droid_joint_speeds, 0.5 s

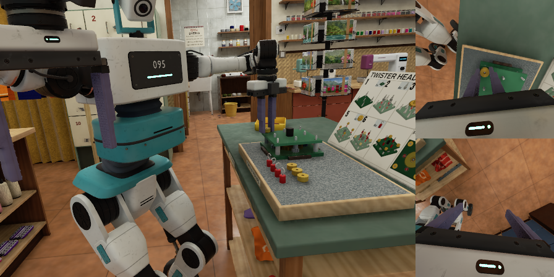R joints -3 108 24 117 -64 99 -147, 331 -386 219, 0 0 -100, 0 -100 0, 128. L joints 85 68 -77 127 -86 99 -152, 353 281 99, 0 0 -100, 51 86 0, 26. Torso joints 274. Base. Camera 707 -564 333, -56 78 -28, 82 57 -6

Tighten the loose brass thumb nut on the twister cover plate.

[0.00, 0.00, 0.00, 0.00, 0.00, 0.00, 0.00, 0.00, 0.00, 0.00, 0.00, 0.00, 0.00, 0.00, 0.00, 0.67, 0.000, 0.000, 0.000, 0.000]
